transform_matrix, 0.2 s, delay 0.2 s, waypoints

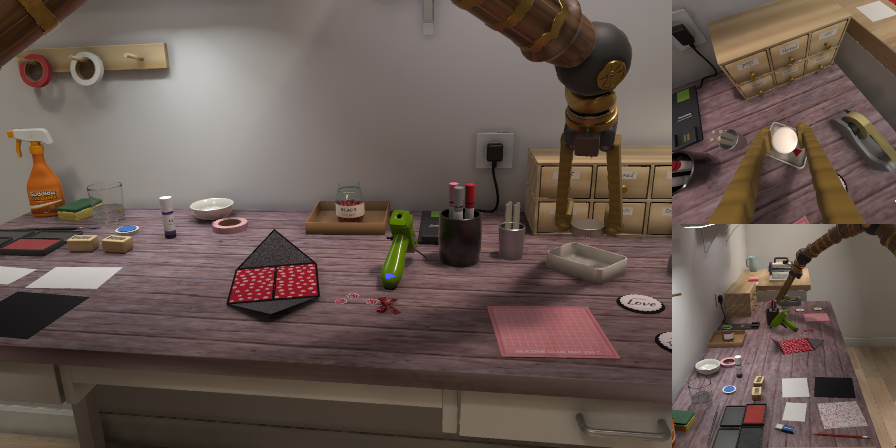R 1242 -65 95, 46 24 -86, 47 -88 0, 52. Camera 347 -629 422, 53 79 -31, 82 -57 -5
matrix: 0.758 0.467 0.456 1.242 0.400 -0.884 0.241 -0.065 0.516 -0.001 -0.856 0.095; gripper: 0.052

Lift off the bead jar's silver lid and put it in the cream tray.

matrix: 0.758 0.466 0.456 1.244 0.400 -0.885 0.239 -0.066 0.515 0.001 -0.857 0.087; gripper: 0.040
